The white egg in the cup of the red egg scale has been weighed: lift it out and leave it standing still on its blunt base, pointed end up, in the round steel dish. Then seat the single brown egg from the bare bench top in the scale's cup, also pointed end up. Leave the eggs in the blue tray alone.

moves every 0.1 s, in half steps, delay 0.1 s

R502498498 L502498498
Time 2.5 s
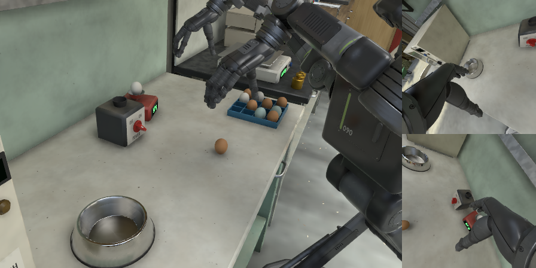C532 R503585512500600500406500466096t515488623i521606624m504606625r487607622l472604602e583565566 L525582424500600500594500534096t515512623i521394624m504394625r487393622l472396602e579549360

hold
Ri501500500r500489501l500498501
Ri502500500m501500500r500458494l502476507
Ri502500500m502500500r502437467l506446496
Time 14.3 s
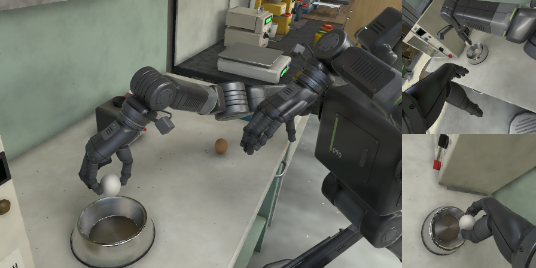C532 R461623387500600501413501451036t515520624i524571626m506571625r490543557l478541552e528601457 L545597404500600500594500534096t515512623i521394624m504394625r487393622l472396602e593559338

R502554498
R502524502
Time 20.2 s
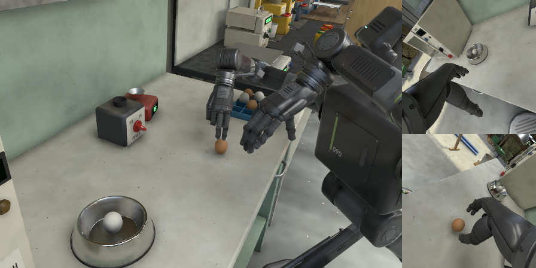C532 R528635478500600500482500402061t515509625i524585625m506584625r490541566l478539560e566616563 L545597404500600500594500534096t515512623i521394624m504394625r487393622l472396602e593558338

hold
hold
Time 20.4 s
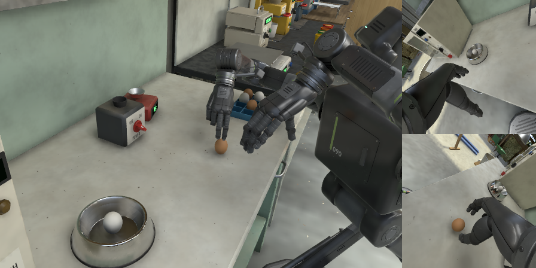C532 R528635478500600501482501402061t515509625i524585625m506584625r490541566l478539560e566616563 L545597404500600500594500534096t515512623i521394624m504394625r487393622l472396602e593558338

hold
R502498496
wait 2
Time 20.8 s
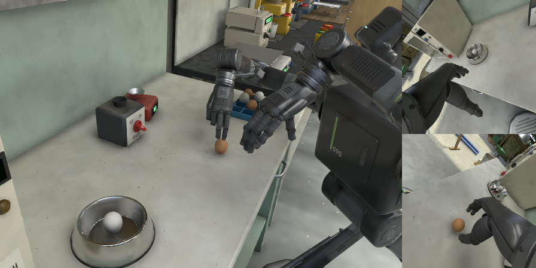C532 R528635478500600501482501402061t515509625i524585625m506584625r490541566l478539560e566616563 L545597404500600500594500534096t515512623i521394624m504394625r487393622l472396602e593558338

hold
R502518498i500499500
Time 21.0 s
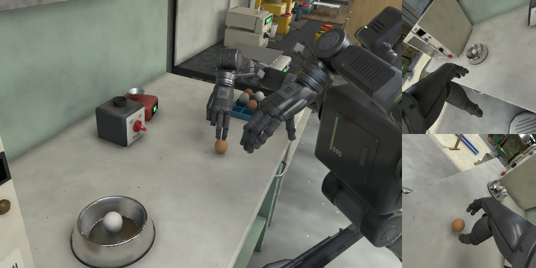C532 R528635477500600501482501402061t515509625i524585625m506584625r490541566l478539560e565616562 L545597404500600500594500534096t515512623i521394624m504394625r487393622l472396602e593558338

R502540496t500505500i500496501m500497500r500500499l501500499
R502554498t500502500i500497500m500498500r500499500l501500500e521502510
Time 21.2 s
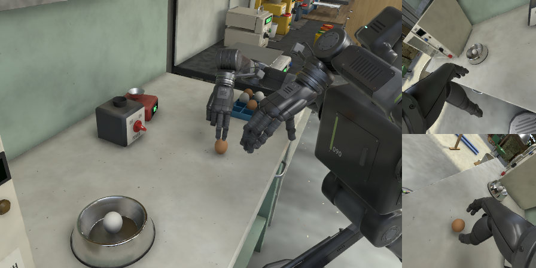C532 R528636477500600501482501402061t515509625i524585625m506584625r490541566l478539560e566616563 L545597404500600500594500534096t515512623i521394624m504394625r487393622l472396602e593558338

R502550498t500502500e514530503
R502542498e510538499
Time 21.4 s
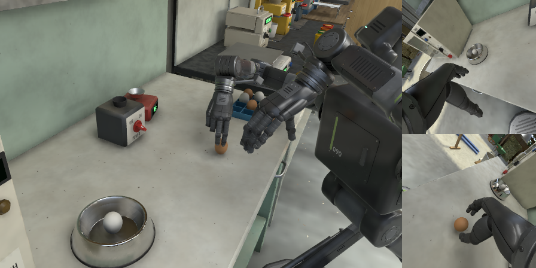C532 R528641477500600501482501402056t515511625i524582626m506582625r490540566l479539559e568616564 L545597404500600500594500534096t515512623i521394624m504394625r487393622l472396602e593558338

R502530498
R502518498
